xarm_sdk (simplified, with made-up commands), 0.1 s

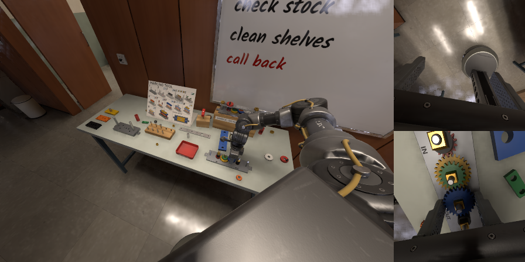R 413 -439 47, 1 0 -100, 66 -75 1, 50. L 465 429 470, 0 0 -100, 0 -100 0, 110. Base. Head -28 46. Camera 121 -38 752, 61 -33 -72, -47 -88 0
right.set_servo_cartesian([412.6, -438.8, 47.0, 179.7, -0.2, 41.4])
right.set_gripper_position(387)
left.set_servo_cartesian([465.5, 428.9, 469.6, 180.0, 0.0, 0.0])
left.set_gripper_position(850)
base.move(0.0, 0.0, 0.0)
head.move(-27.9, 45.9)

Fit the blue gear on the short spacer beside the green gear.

right.set_servo_cartesian([412.6, -438.9, 42.9, 179.6, -0.2, 41.4])
right.set_gripper_position(309)
left.set_servo_cartesian([465.6, 428.8, 469.6, 180.0, 0.0, 0.0])
base.move(-0.1, 0.0, 0.0)
